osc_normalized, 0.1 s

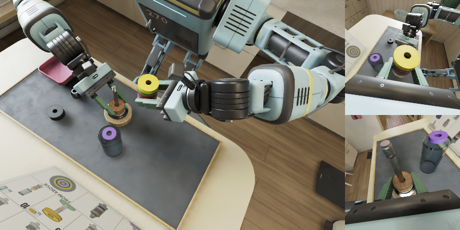R 508 48 917, 8 81 -58, 100 -9 2, 47. L 500 145 1060, 6 -82 -57, -100 -7 0, 47. Base. Camera 742 280 1476, -48 -11 -87, -49 86 16

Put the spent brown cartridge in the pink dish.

[-0.003, 0.002, 0.043, 0.000, 0.000, 0.000, 0.38, 0.000, 0.000, 0.000, 0.000, 0.000, 0.000, 0.32, 0.000, 0.000, 0.000]
